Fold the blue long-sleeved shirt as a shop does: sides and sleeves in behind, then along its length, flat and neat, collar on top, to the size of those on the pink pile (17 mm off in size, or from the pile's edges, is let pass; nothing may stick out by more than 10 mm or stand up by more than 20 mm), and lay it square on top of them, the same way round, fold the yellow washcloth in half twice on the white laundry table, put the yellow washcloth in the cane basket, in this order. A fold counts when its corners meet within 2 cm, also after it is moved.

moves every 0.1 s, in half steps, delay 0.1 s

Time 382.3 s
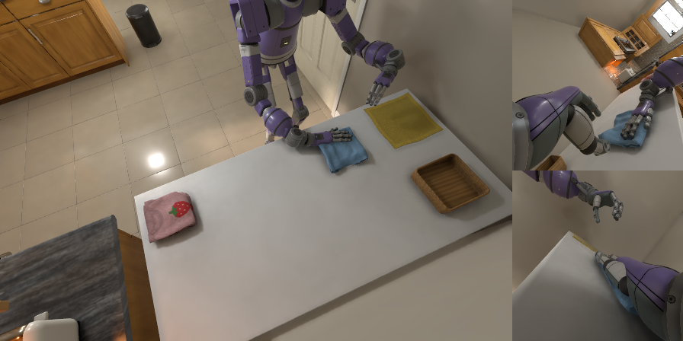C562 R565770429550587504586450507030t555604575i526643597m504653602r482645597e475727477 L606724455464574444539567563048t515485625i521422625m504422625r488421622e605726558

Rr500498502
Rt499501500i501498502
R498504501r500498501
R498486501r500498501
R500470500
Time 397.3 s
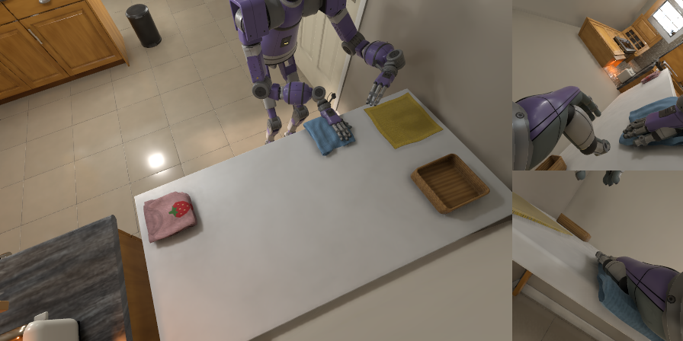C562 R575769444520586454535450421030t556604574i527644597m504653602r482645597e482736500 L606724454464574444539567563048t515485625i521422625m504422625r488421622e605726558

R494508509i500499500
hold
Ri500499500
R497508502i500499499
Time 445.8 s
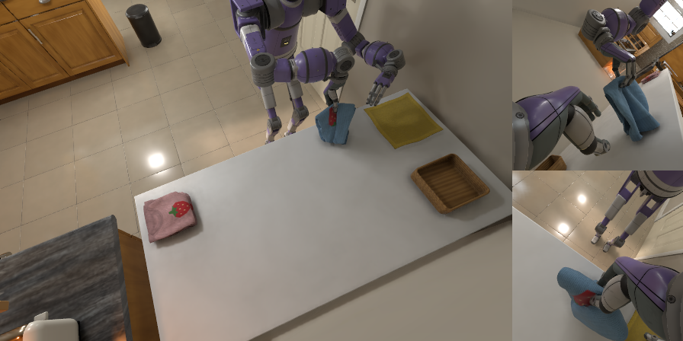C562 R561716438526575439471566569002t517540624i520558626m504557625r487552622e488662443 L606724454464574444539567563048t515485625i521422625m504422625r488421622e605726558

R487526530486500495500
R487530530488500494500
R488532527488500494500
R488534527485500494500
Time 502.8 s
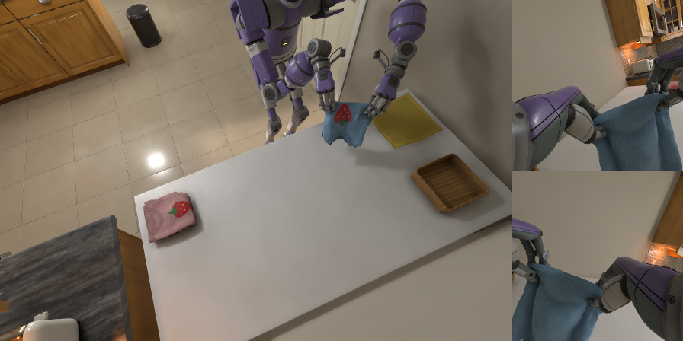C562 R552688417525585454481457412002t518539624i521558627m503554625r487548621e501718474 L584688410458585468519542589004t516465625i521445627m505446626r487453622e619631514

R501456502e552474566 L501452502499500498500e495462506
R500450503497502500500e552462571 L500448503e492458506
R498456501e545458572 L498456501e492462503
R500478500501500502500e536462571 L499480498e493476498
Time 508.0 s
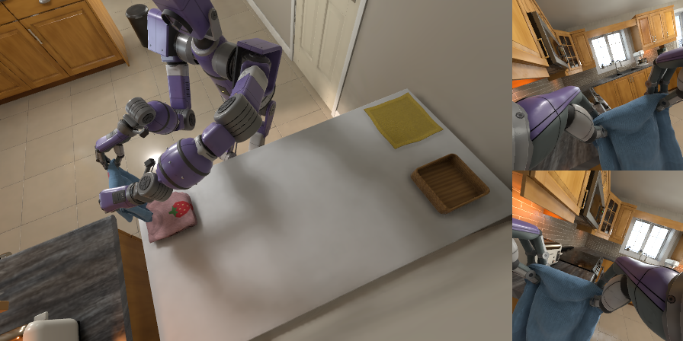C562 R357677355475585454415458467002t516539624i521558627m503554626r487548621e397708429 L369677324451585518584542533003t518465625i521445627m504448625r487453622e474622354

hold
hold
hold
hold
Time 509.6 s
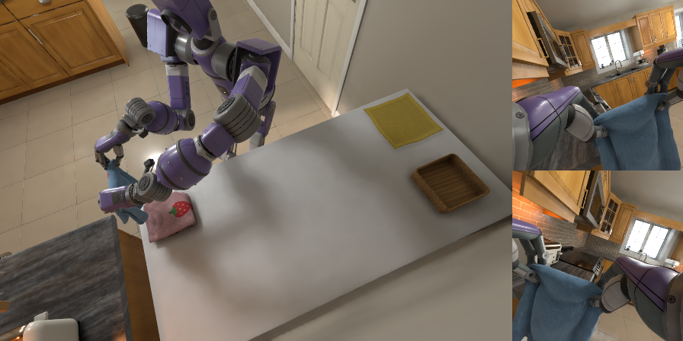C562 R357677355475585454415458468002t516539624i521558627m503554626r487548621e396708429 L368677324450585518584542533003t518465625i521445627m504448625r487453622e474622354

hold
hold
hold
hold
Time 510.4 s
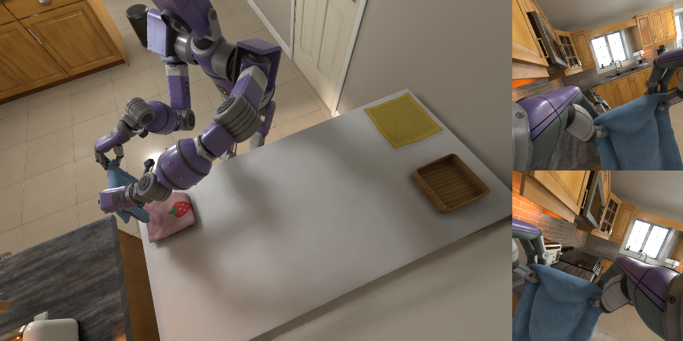C562 R357677355475585454415458467002t516539624i521558627m503554626r487548621e396708429 L368677324450585518584542533003t518465625i521445627m504448625r487453622e474622354

hold
hold
hold
hold
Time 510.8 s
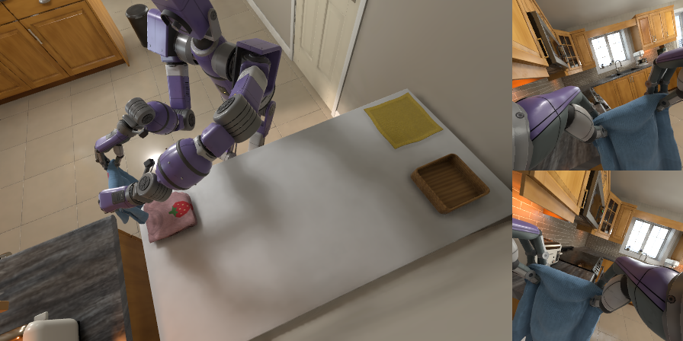C562 R357677355475585454415458468002t516539624i521558627m503555626r487548621e396708429 L368677324450585518584542533003t518465625i521445627m504448625r487453622e474622354

hold
hold
hold
hold
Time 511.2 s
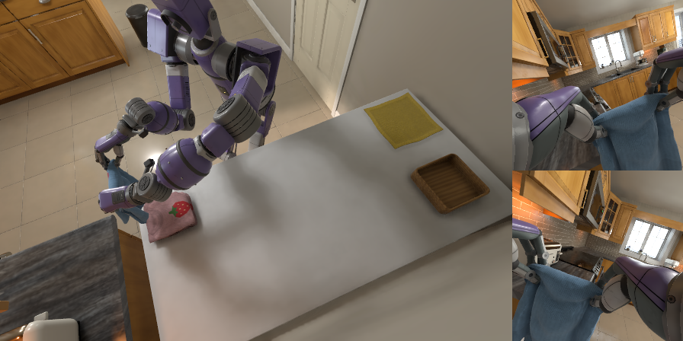C562 R357677355475585454415458468002t516539624i521558627m503555626r487548621e396708429 L368677324450585518584542533003t518465625i521445627m504448625r487453622e474622354

hold
hold
hold
hold
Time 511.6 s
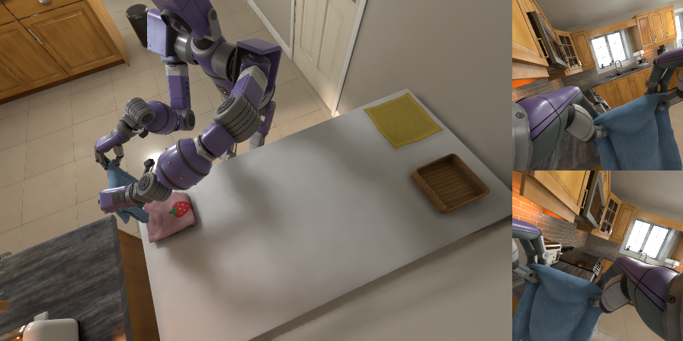C562 R357677355475585454415458468002t516539624i521558627m503555626r487548621e396708429 L368677324450585518584542533003t518465625i521445627m504448625r487453622e474622354

hold
hold
hold
hold
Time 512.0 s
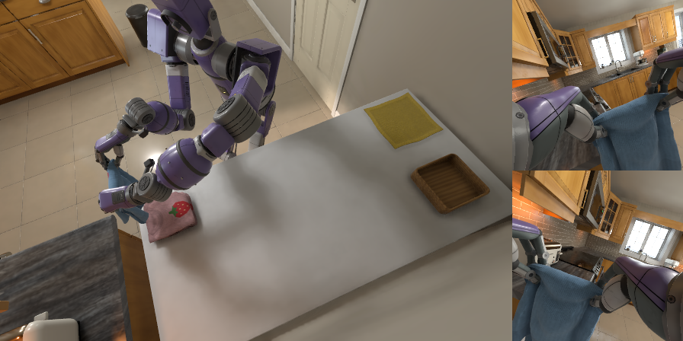C562 R357677355475585454415458467002t516539624i521558627m502555626r487548622e396708429 L368677324450585518584542533003t518465625i521445627m504448625r487453622e474622354

hold
hold
hold
hold
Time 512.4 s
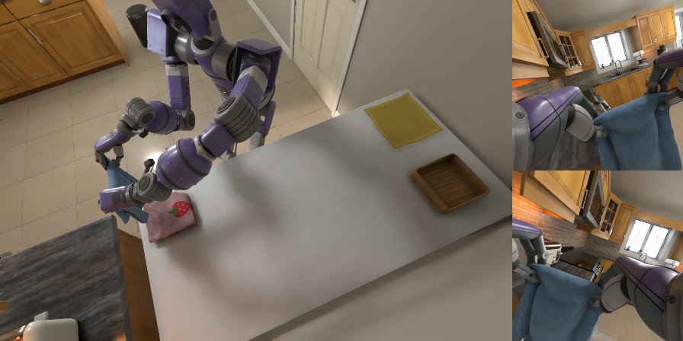C562 R357677355475585454415458467002t516539624i521558627m502555626r487548621e396708429 L368677324450585518584542533003t518465625i521445627m504448625r487453622e474622354

hold
hold
hold
hold
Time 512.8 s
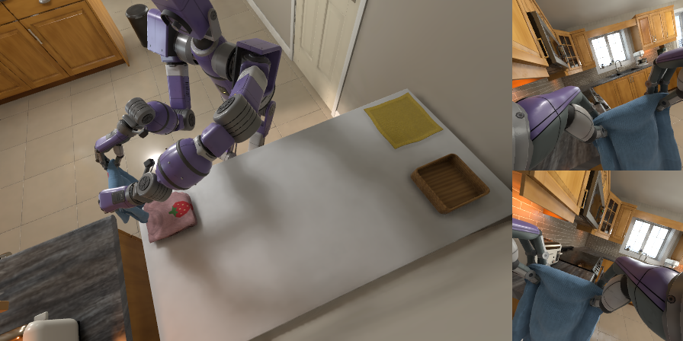C562 R357677355475585454415458468002t516539624i521558627m502555626r487548621e396708429 L368677324450585518584542533003t518465625i521445627m504448625r487453622e474622354

hold
hold
hold
hold
hold
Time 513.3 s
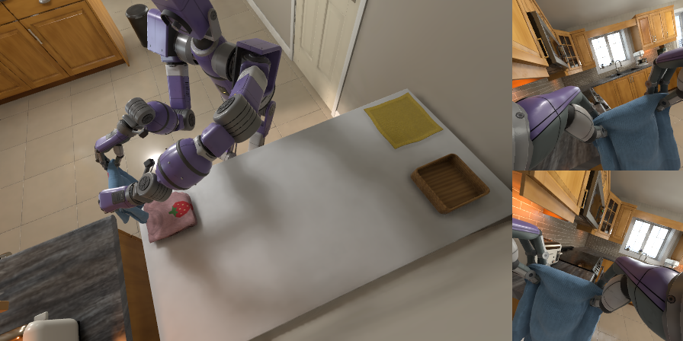C562 R357677355475585454415458468002t516539624i521558627m502555626r487548621e396708429 L368677324450585518584542533003t518465625i521445627m504448625r487453622e474622354

hold
hold
hold
hold
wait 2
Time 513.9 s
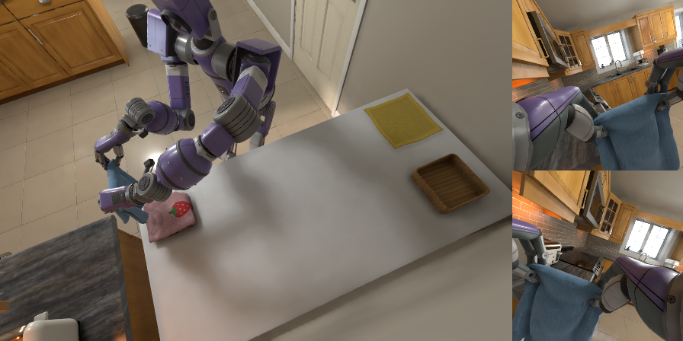C562 R357677355475585454415458468002t516539624i521558627m502555626r487548621e396708429 L368677324450585518584542533003t518465625i521445627m504448625r487453622e474622354

hold
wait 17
R498500497e490500500 L498500497
R494500492e480498500 L495500494
R489502488e474496499 L490502490
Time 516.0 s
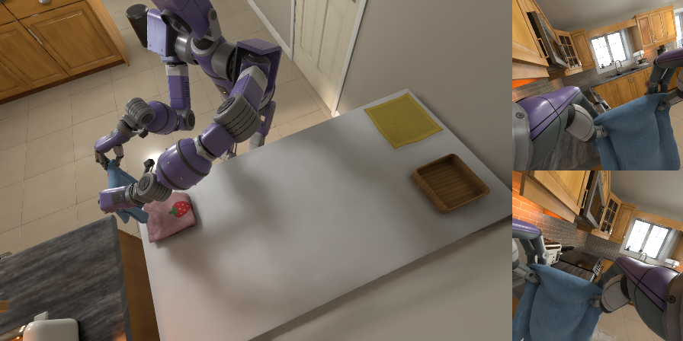C562 R356677354475585454415458467002t516539624i521558627m502555626r487548621e394707429 L368677324450585518584542533003t518465625i521445627m504448625r487453622e473622354

R486502485500498500500e474496499 L488504487
R485506484e474496499 L486506485500498500500
R482508483e471496502 L485506481
R481508479499498498500e465494504 L483508481500498500500e480522497
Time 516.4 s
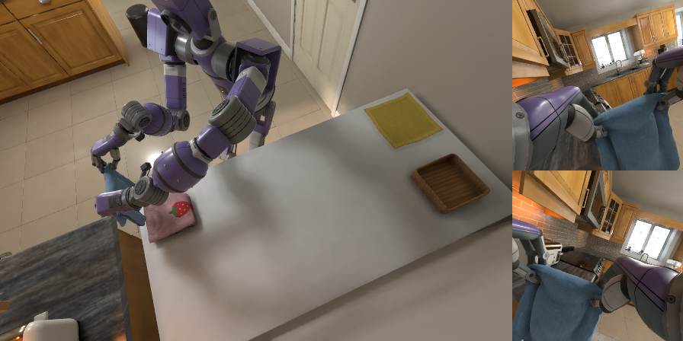C562 R353679351475585454416458467002t516539624i521558627m502555626r487548621e388707429 L365678320450585517584543533003t518465625i521445627m504448625r487453622e469624354

R480510477e459494506 L483512481
R481514479500498500500e456494508 L481514479500498500500
R480516480498498501500e457494510 L481516479e478530497
R480518480498498501500e460494510 L483518481
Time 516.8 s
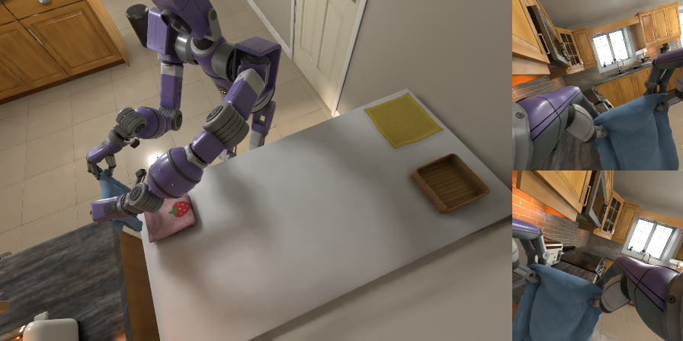C562 R348681346476585454416458466002t516539624i521558627m502555626r487548621e379705430 L361681316450585517584542534003t518465625i521445627m504448625r487453622e463630353

R483520481e462494509 L485520481500498500500
R484522482e463492511 L484522482500498503500
R486524485e467492513 L483524485
R488524484498498501500e468494514 L486526485
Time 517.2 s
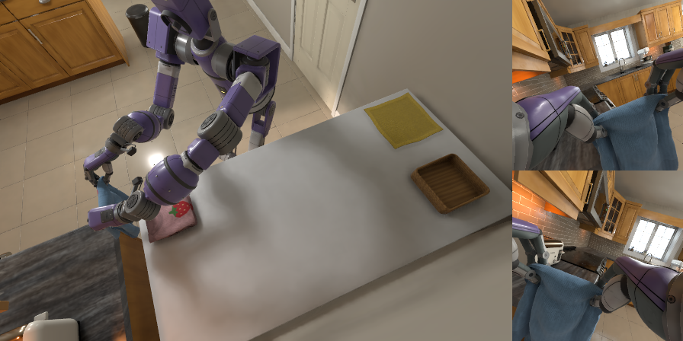C562 R345686342476585453416457465002t516539624i521558627m502555626r487548621e371703432 L358686312449585516583543535003t518465625i521445627m504448625r487453622e458637354

R488528487e470494513 L488528487
R488528491e477496513 L489528488498500501500
R491522492e482496509 L491522492
R494518492498500501500e485496507 L495518494
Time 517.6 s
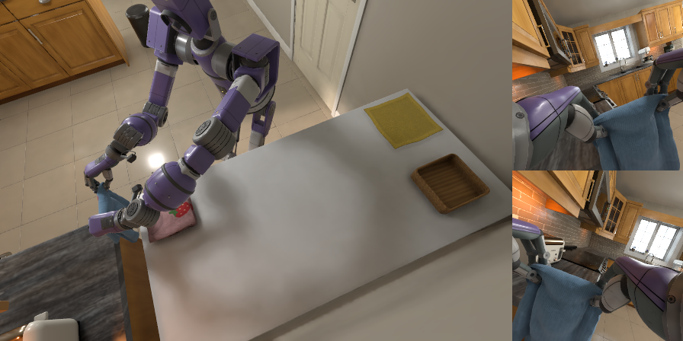C562 R342692339476585453417457465002t516539624i521558627m502555626r487548621e366702435 L355692309449584515583544535003t518465625i521445627m504448625r487453622e453644355

R496512495e486496505 L496514495
R499506498 L498506497
hold
hold
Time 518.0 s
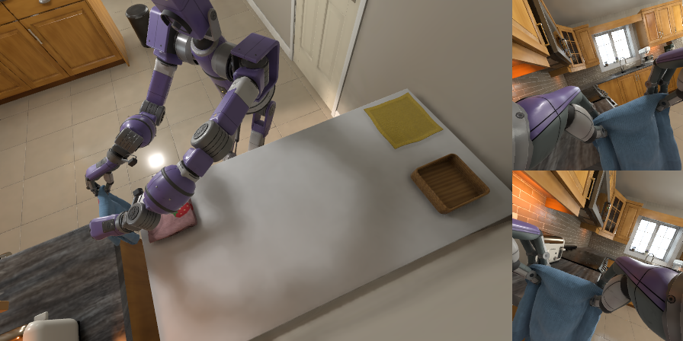C562 R342694339475584452417456465002t516539624i521558627m502555626r487548621e364702436 L354694308449584515583544535003t518465625i521445627m504448625r487453622e451646355

hold
L500500500
hold
R500498500
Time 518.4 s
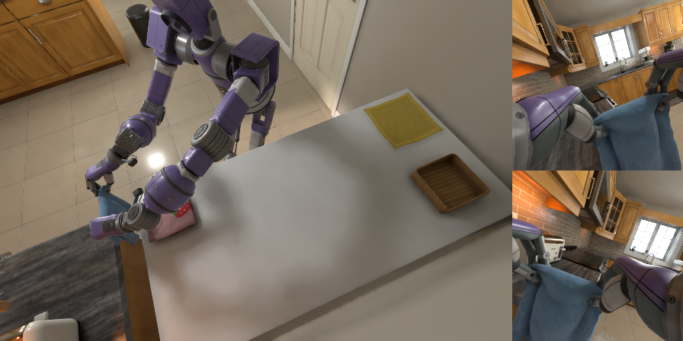C562 R342694339475584452417456465002t516539624i521558627m502555626r487548621e364702436 L354694308449584515583544535003t518465625i521445627m504448625r487453622e451646355

hold
hold
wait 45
R501508502e495500504 L500508500
R503518500e492500509 L503516500
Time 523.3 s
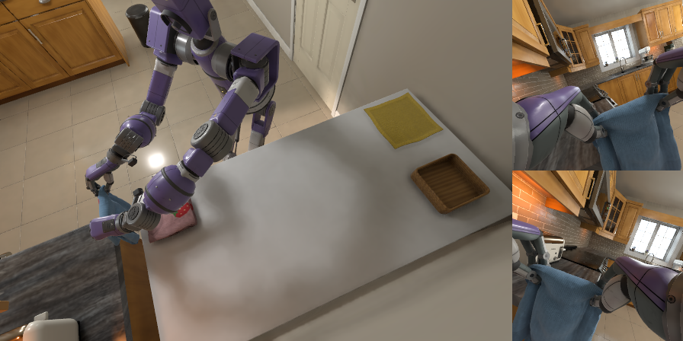C562 R342694339475584452417456465002t516539624i521558627m502555626r487548621e364702436 L354694308449584515583544535003t518465625i521445627m504448625r487453622e451647355

R504522502500500503500e490500510 L504522502501502502500
R507520502e492502509 L507522502500500503500
R508522504e497506510 L508524504500500503500
R508520504500500503500e503510510 L510518503500500503500
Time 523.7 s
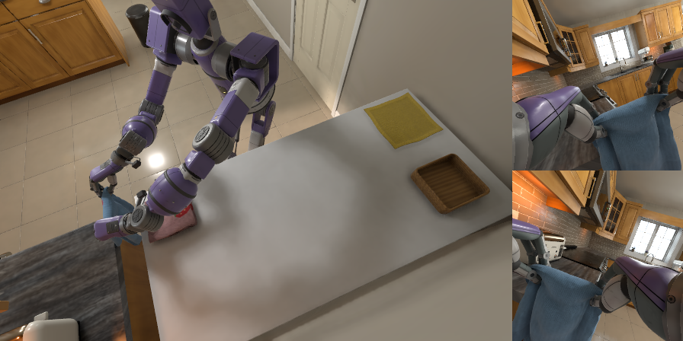C562 R343699339474584452418455465002t516539624i521558627m502555626r487548621e362702439 L355699309448584515582545535003t518465625i521445627m504448625r487453622e453650354

R514522505498500504500e507514510 L515522506498500504500
R518524507498500504500e510516513 L519522508496500505500
R522522509498500507500e511516514 L522522509498502507500e540522490
R526522511498500507500e511516514 L524522509499502506500e541526491
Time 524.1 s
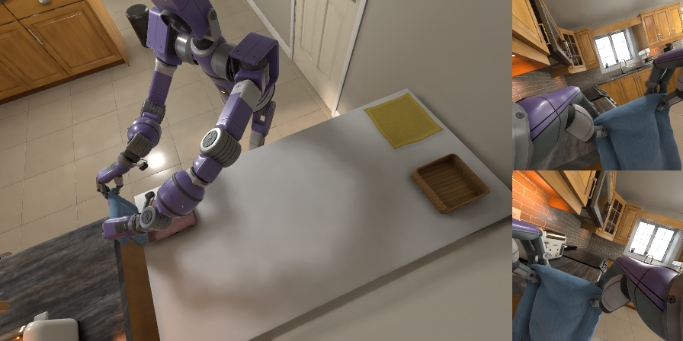C562 R346703340472583451419452466002t516539624i521558627m502555626r487548621e364706441 L359703310445582514581549534003t518465625i521445627m504448625r487453622e460653352

R526522511496500505500e511516514 L526524511499500506500e543524490
R526520511495500506500 L524520509498500507500
R523522510498502507500 L526522511498500507500
R526524511498500507500 L526522511498500507500
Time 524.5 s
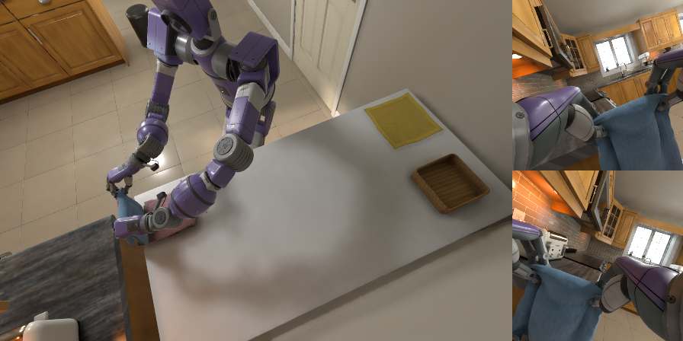C562 R351708343467580449422447467002t516539624i521558627m502555626r487548621e367709444 L364708312441580513578553533003t518465625i521444627m504448625r487453622e469659351

R524522509498500507500 L523522510498500507500
R524522512498500507500 L523522510498500507500
R523520510496500508500 L526522511496502508500
R524522509496500508500 L526522511496502508500
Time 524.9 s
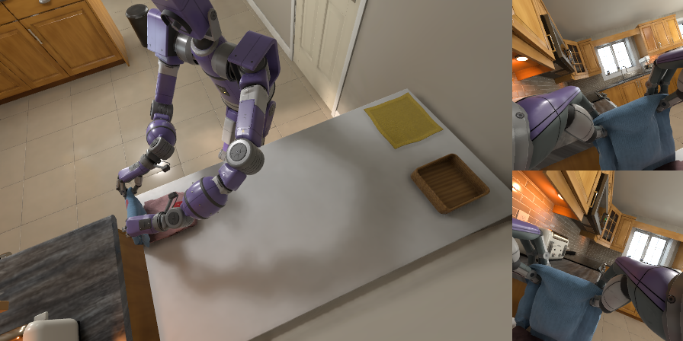C562 R356713345463577448424443469002t516539624i521558627m502555626r487548621e370712447 L369713314437577511575558532003t518465625i521444627m504448625r487453622e476665351

R524522509498500507500 L526522511498500507500
R524520509498500507500 L523520510498500507500
R520518510498500507500 L522520509498500507500
R523520510498500507500e506506508 L522520509498500507500
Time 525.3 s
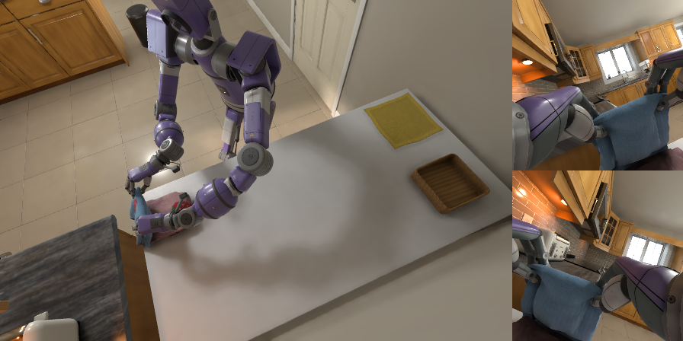C562 R362717347459574446428438470002t516539624i521558627m502555626r487548621e373715450 L374718316433573509572562530003t519464625i521444627m504448625r487453622e483672353

R522520509498500507500 L520518510498500507500
R519518508498500507500 L520518510499500506500
R519516508496500505500 L520518510499500506500
R519514508496500505500 L519516508498502507500
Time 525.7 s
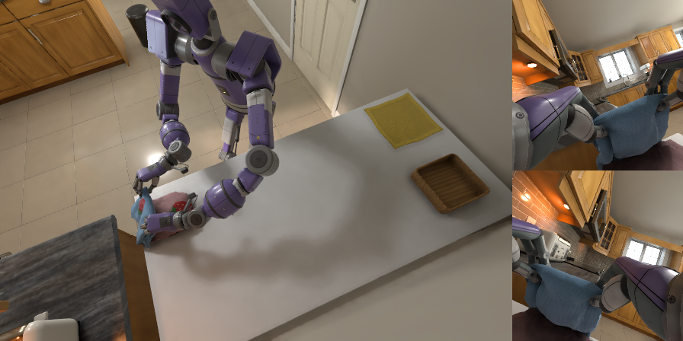C562 R366722349455570444431433471002t517539624i521558627m502555626r487548621e374716451 L379722319429570508569567529003t519464625i521444627m504448625r487453622e488677355

R519516508498500504500 L518514507498500507500
R516514505498500504500 L515512503498500504500
R510508503 L510508503
L503502500498500501500
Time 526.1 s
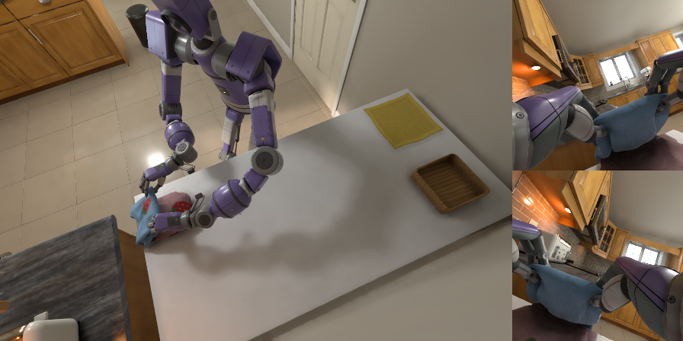C562 R370724350453568443433431472002t517539624i521558627m502555626r487548621e376718453 L382724320427568507567569528003t519464625i521444627m504448625r487453622e490680356

hold
L498500501
hold
hold
hold
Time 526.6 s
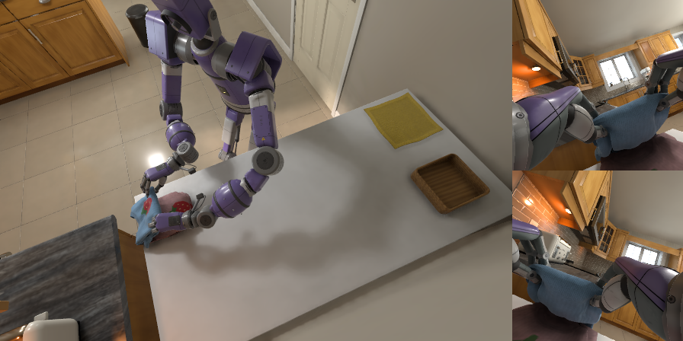C562 R370724350453568443433431472002t516540624i521558627m502555626r487548621e376718453 L382724320427568507566570527003t519464625i521444627m504448625r487453622e490681356

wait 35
L503500500
R504502502500500503500 L504504502
R508506504 L508508504500500503500
R511510504500500503500 L512510506
R514510505498500504500 L514510505500500503500
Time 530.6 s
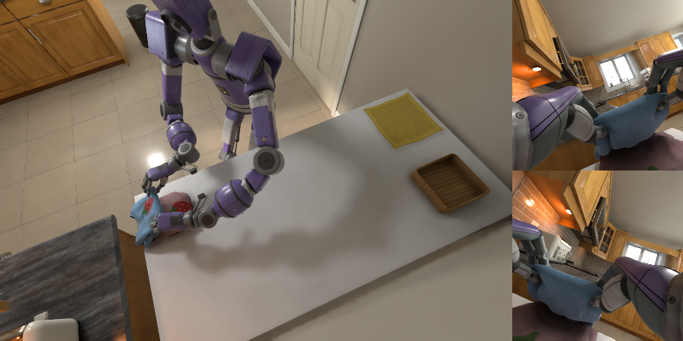C562 R371726351452567443435430472002t516540624i521558627m502555626r487548621e377718453 L384726321426567506565570527003t519464625i521444627m504448625r487453622e492682357

R515512506498500504500 L515510506498500504500
R516514508498500504500 L516514508498500504500
R519514508498500504500 L519514508498500504500
R519514508496500505500 L519516508498500504500
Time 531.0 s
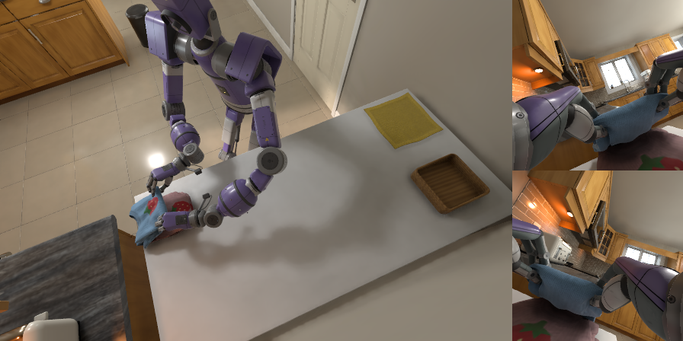C562 R374728352450565442437427473002t516540624i521558627m502555626r487548621e379719454 L387728322424565506564572526003t519464625i521444627m504447625r487453622e495685359

R519516508496500505500 L519516508499500506500
R522516509499500506500 L522516509499500506500
R522514509499500506500 L522516509498500504500
R522516509496500505500 L522514509496500505500
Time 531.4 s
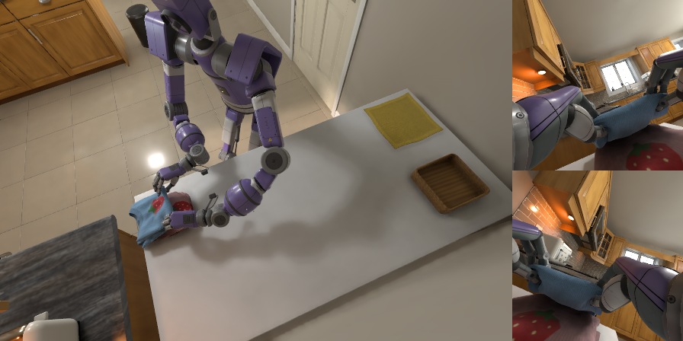C562 R379732354447562441440424474002t516540624i521558627m502555626r487548621e382720455 L391732324422562505561575526003t519464625i521444627m504447625r487453622e498688362

R523516510496500505500 L523516510498500507500
R523514510499500506500 L523516510
R522514509498500504500e509502498 L522514509498500504500
R522514509498500504500e509502498 L522514509498500504500
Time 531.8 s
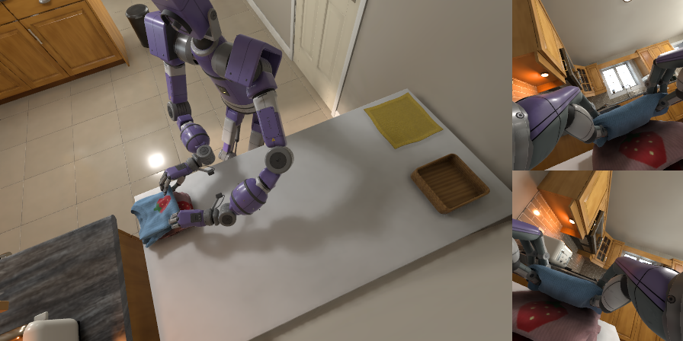C562 R384735356445558440443421476002t516540624i521558627m502555626r487548621e385721455 L397735326419559503558578524003t519464625i521444627m504447626r487453622e501691364

R522512509498500504500e512502499 L522514509499500506500
R520512507498500504500 L519510508
R518512507 L519512508498500504500
R515508506500500503500 L515510506
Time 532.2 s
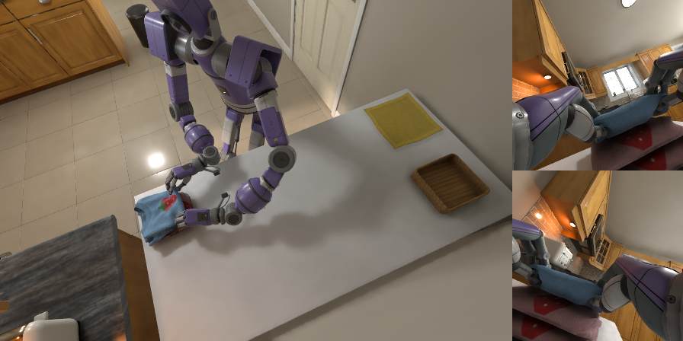C562 R388737358444556439445420477002t516540624i521558627m502555626r487548621e387722455 L400737328417556503555580524003t519464625i521444627m504447626r487453622e503693366

R513506508 L515508506
R512506506 L514506505t502460479
R511506504 L511506504498502501500
R510504503498500501500 L508506504
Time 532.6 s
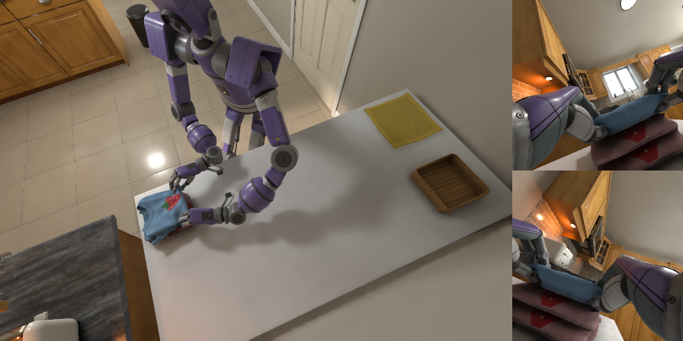C562 R391739359443556439446419477002t516540624i521558627m502555626r487548621e389722456 L403738329417555503554581523003t519464625i521444627m504447626r487453622e505693367

L505506504500500500500
hold
hold
L500502500
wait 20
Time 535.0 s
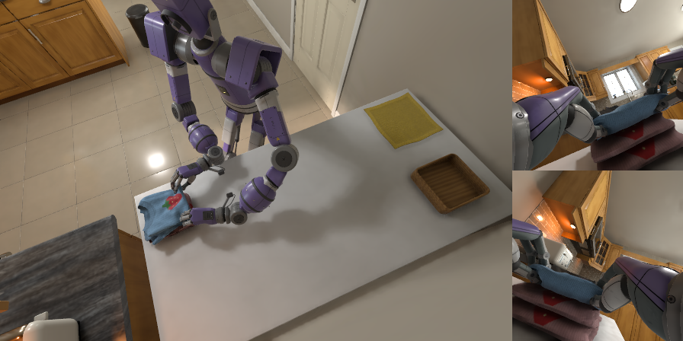C562 R391739359443555439446419478002t517540624i521558627m502555626r487548621e390722456 L404739329417555503554581523004t519464625i521444627m504447626r487453622e505693368

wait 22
L500498500
L497496500t500467485i498522490m501510495r500498500
L496494498t498486494i500508496m500500498r500492500
L496494498t496496499i499502498m500498499
L496494498t495504499i498494499m500492499r501491499
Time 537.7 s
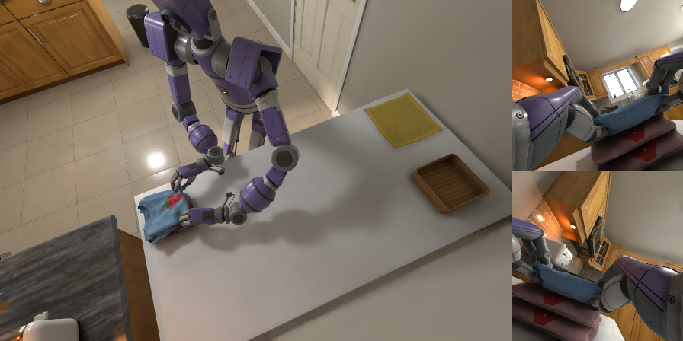C562 R391739359443555439446419478002t517540624i521558627m502555626r487548621e390722456 L403738329417555503554581523005t519464625i523443627m504445626r487448622e505693367

L496494498t495499500i498500499m500497500r500496500
L496494498t497504499i499495499m500493500r500492500
L496494498t498501499i499498499m500496500r500495500
L497494500t499508498i500491498m500491499r500491500
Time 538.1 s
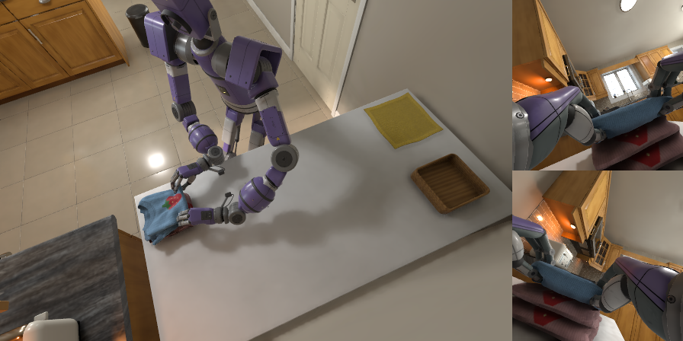C562 R391739359443555439446419478002t517540624i521558627m502555626r487548621e390722456 L402737328417555503554581523015t514468625i520439626m504438625r487440621e505692367

L497494500t499504499i501498500m500499500r500497500
L496494498t500507499i501494500m500496500r500493500
L496494498t501504501m500497501r500495500
L496494498t502508501i500491500m500491500r500490500
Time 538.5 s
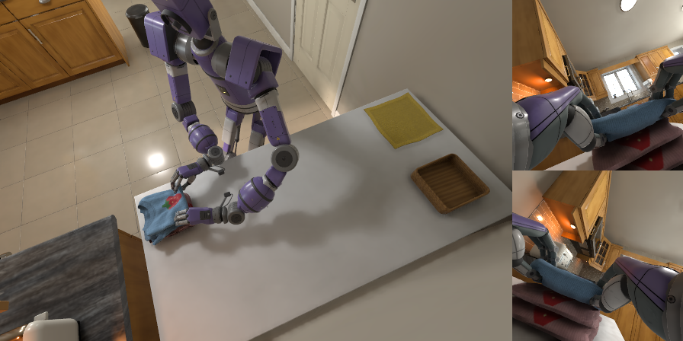C562 R391739359443555439446419478002t517540624i521558627m502555626r487548621e390722456 L402735328417555503554581523027t513475623i521433625m504433625r487433621e505692366

L498494497
L503496498
L509500498
L514500499
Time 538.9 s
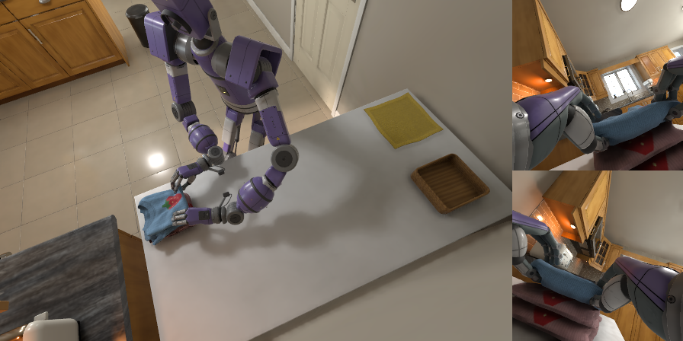C562 R391739359443555439446419478002t517540624i521558627m502555626r487548621e390722456 L402734328417555503554581523041t515481624i521425625m504425625r487424621e506691366

L519500498
L520500497
L522500496
L526500495
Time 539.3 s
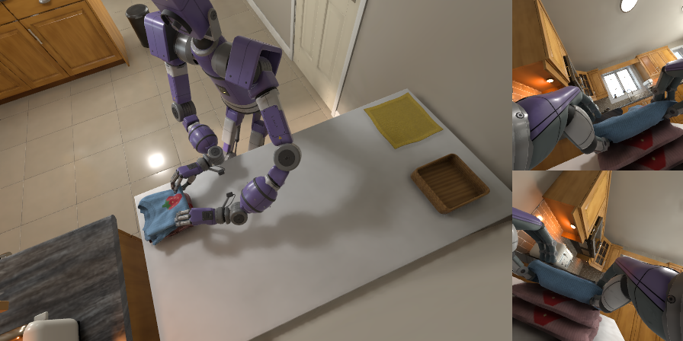C562 R391739359443555439446419478002t517540624i521558627m502555626r487548621e390722456 L406734327417555503554581523041t515481624i521425625m504425625r487424621e508690367

L529500495
L532500496
L532498496t500501500i500499500m500499500r500499500
L525484496494500492500
